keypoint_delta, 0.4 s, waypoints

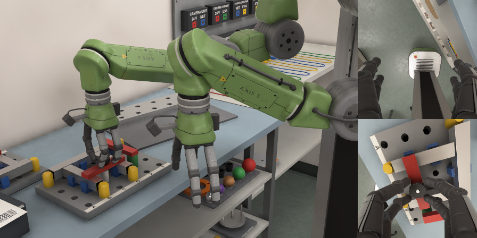R -196 516 1022, 0 100 1, -60 0 80, 23, tips 19 -19 147, 18 20 147, -18 20 147, -18 -19 147. L 22 452 793, 0 100 0, -26 0 96, 126, tips 18 74 147, 18 -74 147, -18 -74 147, -18 74 147. Base. Camera 606, -1 38 93, 100 2 0

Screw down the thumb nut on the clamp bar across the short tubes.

R500500500487501514512501485t500511497i500487497m500486497r500513497 L500500500500500500500500500 B500500500
